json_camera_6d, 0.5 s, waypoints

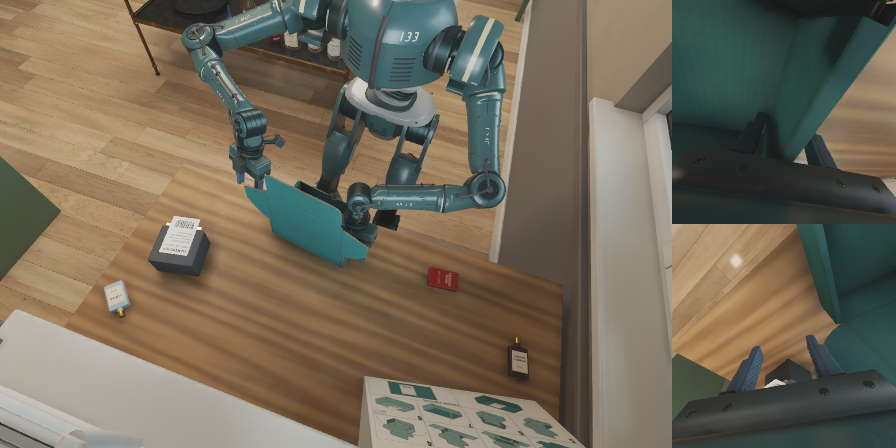R -242 -105 1030, -19 64 75, 74 59 -32, 61. L 48 90 1064, -5 75 66, 91 31 -28, 51. Base. Camera 1722, 4 -51 -86
{"right": {"position": [-0.242, -0.105, 1.030], "rotation": [0.644, -0.490, 0.587, 0.740, 0.594, -0.315], "gripper": 0.061}, "left": {"position": [0.048, 0.090, 1.064], "rotation": [0.416, -0.589, 0.693, 0.908, 0.311, -0.281], "gripper": 0.051}, "base": [0.000, 0.000, 0.000]}

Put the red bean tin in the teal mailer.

{"right": {"position": [-0.355, -0.128, 1.036], "rotation": [0.558, -0.577, 0.597, 0.815, 0.518, -0.260], "gripper": 0.078}, "left": {"position": [0.055, 0.012, 0.995], "rotation": [0.406, -0.584, 0.703, 0.912, 0.306, -0.272], "gripper": 0.086}, "base": [0.000, 0.000, 0.000]}
